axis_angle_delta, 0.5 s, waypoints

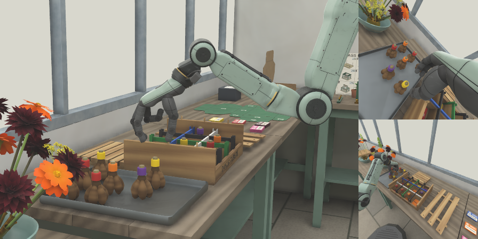R 619 -46 151, 0 0 -100, 97 -25 0, 51, tips 19 22 149, 31 92 150, 8 91 150, -13 48 79. Base. Camera 776 1284 467, -16 -97 -20, -99 16 1

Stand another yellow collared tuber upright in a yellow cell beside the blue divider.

position: 0.2 1.0 -3.4; rotation: 0.25 -0.96 -0.16 0.4; gripper: 3.9; thumb: 0.0 0.6 0.0; index: 0.0 -0.8 0.0; middle: 0.0 -0.5 0.0; ring: 0.0 0.0 0.0
base: 0.0 0.0 0.0
